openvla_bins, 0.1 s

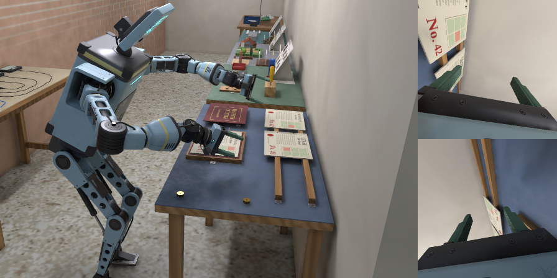R 108 30 1643, 90 29 32, -41 83 39, 70. L 286 -247 2132, 83 37 -43, 25 -92 -30, 110. Base. Camera 778, 4 -92 -39

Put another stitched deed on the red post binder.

128 128 128 128 128 128 162 129 134 138 135 118 131 255 128 128 128
